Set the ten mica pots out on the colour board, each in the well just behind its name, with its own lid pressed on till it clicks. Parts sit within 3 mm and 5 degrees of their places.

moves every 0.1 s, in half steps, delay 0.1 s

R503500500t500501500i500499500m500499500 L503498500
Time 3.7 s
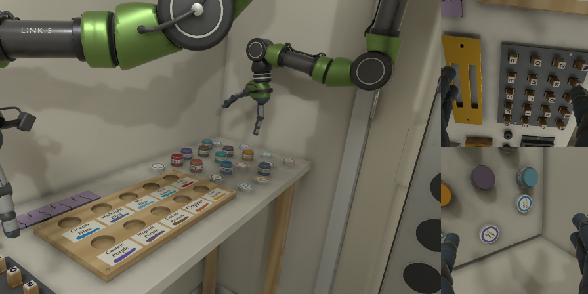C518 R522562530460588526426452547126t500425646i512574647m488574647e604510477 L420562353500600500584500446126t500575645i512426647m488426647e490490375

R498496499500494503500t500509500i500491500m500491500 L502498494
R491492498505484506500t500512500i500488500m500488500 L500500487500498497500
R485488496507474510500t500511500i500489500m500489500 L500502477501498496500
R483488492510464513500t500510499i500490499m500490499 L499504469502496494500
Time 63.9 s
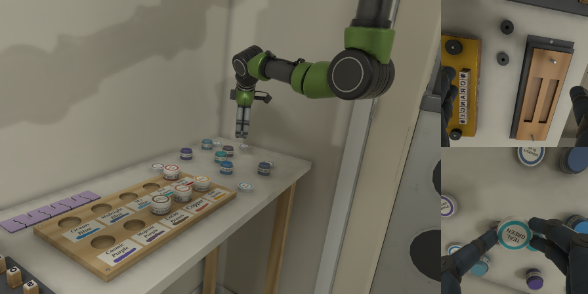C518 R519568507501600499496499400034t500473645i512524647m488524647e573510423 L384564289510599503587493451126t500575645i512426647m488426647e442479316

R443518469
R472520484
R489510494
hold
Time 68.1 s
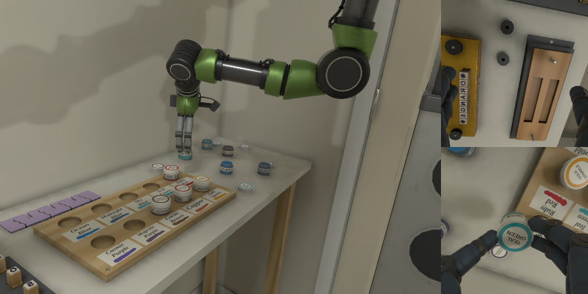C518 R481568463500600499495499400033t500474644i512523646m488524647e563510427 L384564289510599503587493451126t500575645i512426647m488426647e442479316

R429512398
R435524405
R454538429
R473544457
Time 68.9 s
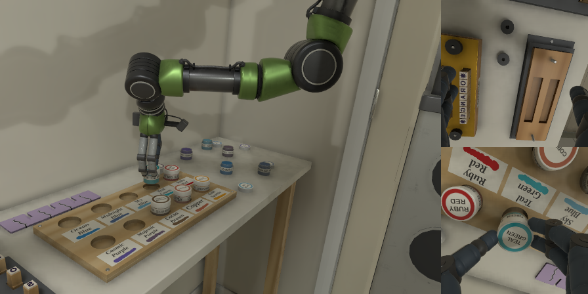C518 R463576437501600498495499400033t500474644i512523647m488524647e548507425 L384564289510599503587493451126t500575645i512426647m488426647e443479316

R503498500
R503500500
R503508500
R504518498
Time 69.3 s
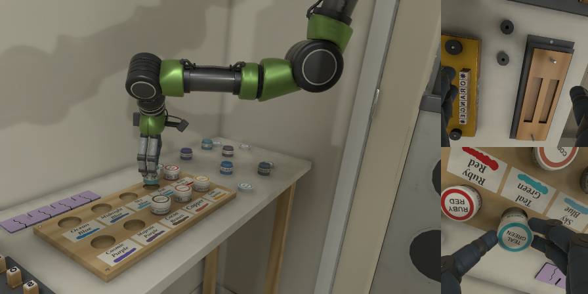C518 R463576437500600498495498400033t500474644i512523647m488524647e548508425 L384564289510599503587493451126t500575645i512426647m488426647e442479316

R504528498
R503530500
R503524500
hold
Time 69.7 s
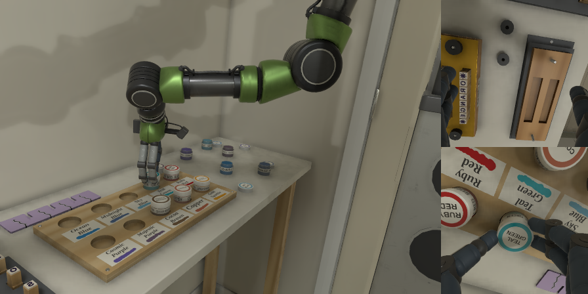C518 R463581437500600498495498400033t500474644i512523647m488524647e547507425 L384564289510599503587493451126t500575645i512426647m488426647e442479316

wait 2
R503500502t500515495i500488496m500487496
R503498502t500505499i500496499m500495499
Rt500499500i500501500m500501500
R504492501t500498500i500502500m500502500
R505472504t500497500i500503500m500503500
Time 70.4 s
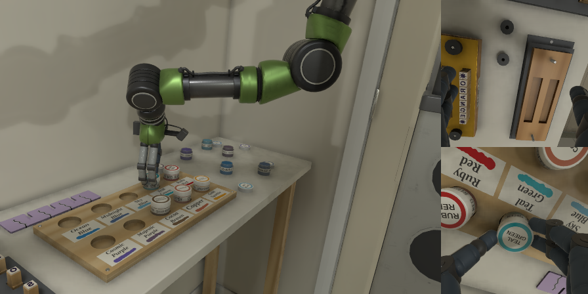C518 R463582437500600498495498400035t500473645i512524647m488525647e547507425 L384564289510599503587493451126t500575645i512426647m488426647e442479316

R510448510t500496500i500504500m500504500
R528442539500498500500
R550452573t500498500i500504500m500504500
R569472601500498500500t500499501i500503500
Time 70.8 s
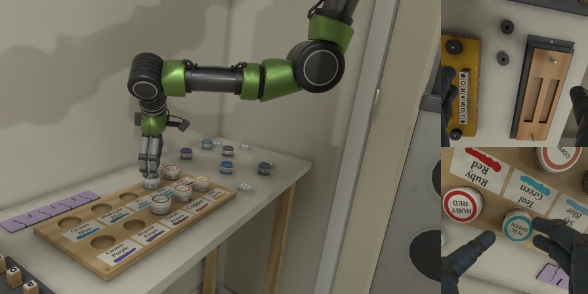C518 R464575439500600498495498400043t500469645i512528647m488529647e550508425 L384564289510599503587493451126t500575645i512426647m488426647e442479316

R575486613502496501500
R578496615
R578500615
R578500615500498500500
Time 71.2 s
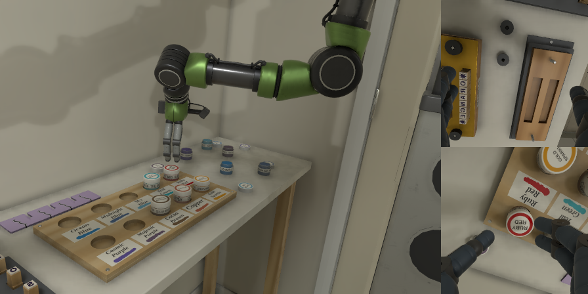C518 R476572457499600498497498400047t500468645i512531647m488531647e561510427 L384564289510599503587493451126t500575645i512426647m488426647e442479316

R576500614
R576498614502496501500
R578500615
R578498615503496500500
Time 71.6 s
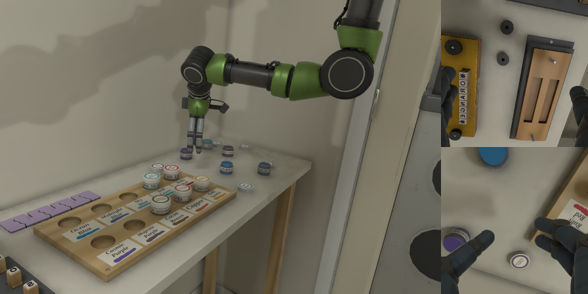C518 R489572477499600497498497400047t500468645i512531647m488532647e568510427 L384564289510599503587493451126t500575645i512426647m488426647e442479316

R578500615
R578500615
R578500615502498501500
R577500617502496501500
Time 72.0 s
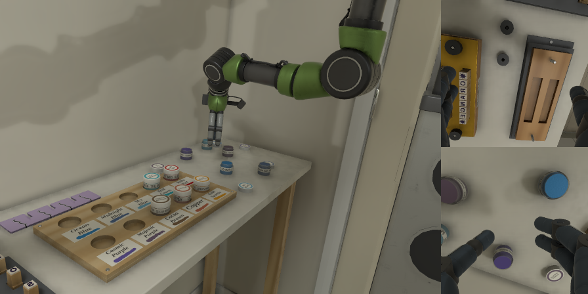C518 R501572497499600498500498400047t500468645i512531647m488532647e569510426 L384564289510599503587493451126t500575645i512426647m488426647e442479316

R577498617
R577498617
R578500615501498498500
R576500614501496498500
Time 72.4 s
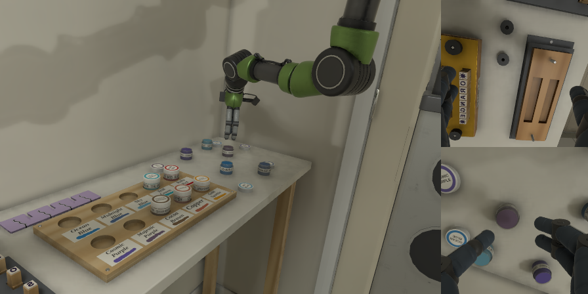C518 R514572517499600498502498400047t500468645i512531647m488532647e566510431 L384564289510599503587493451126t500575645i512426647m488426647e442479316

R573502612
R560510589
R543520563
R524518531
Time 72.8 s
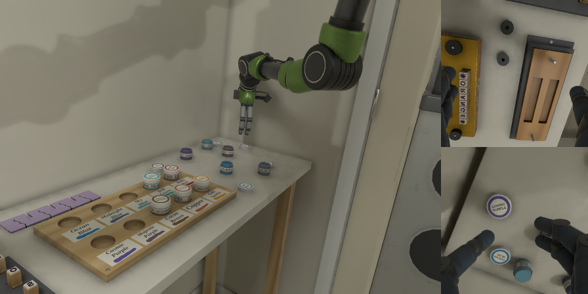C518 R526572536499600497504497400047t500468645i512531647m488532647e563509441 L384564289510599503587493451126t500575645i512426647m488426647e442479316

R513510513
hold
hold
hold
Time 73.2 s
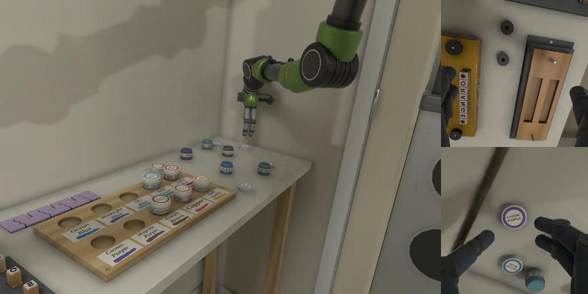C518 R529575540500600498504498400047t500468645i512531647m488532647e562508444 L384564289510599503587493451126t500575645i512426647m488426647e442479316

R500530500
R498560499
R501576498
R501570498
